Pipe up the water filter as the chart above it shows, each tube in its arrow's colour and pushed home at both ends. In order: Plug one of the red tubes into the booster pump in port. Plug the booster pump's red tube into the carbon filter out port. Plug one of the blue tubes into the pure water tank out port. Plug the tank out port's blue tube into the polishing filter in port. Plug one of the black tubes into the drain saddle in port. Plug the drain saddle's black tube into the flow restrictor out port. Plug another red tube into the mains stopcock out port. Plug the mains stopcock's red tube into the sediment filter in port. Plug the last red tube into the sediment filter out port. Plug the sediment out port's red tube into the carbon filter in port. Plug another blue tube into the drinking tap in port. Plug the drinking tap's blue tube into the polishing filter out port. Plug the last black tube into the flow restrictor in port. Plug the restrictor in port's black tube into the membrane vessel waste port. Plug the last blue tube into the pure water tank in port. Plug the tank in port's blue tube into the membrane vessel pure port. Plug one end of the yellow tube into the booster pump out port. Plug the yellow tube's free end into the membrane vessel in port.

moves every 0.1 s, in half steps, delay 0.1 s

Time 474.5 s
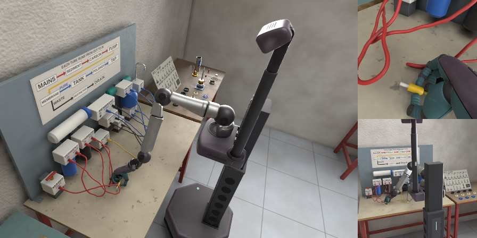C538 R453792450491589456402500520006t517528606i519556608m506543574r490541566l478539559e504676518

R505502498i500499499
Rt502514495i503488492m500500498r500500499l500500499
Rt503526487i505478482m500500497r500500497l501500497
Rt505533479i508472474m500500497
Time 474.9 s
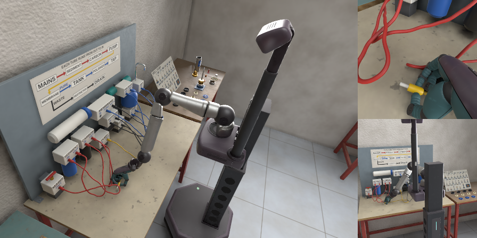C538 R453792450491589456402500519002t518532605i519554607m506543572r490541565l479539558e504676518

Rt505531479i508472474m500500497r500500497
Rt505531478i508471474m500500497r500500497l501501497
R504500498i508470473m500500497
R503492501m500500497r500500497
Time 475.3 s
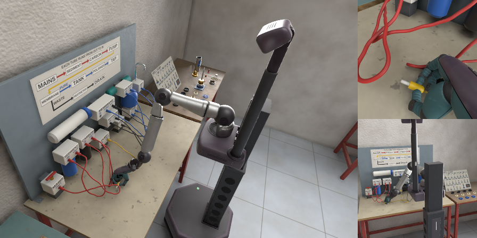C538 R453792450491589456402500519000t518536605i518557608m506543569r490540561l479540555e504676518

R503480501500502500500t504528478i508468472m500500497r500500497l500500498
R511456504500506500500e504460500
R520430504500514500500t503524482i508469475m500500497r499501497l500500498e508436499
R535400509500526500500t503521485i507471479m500500497l500501498e515406493
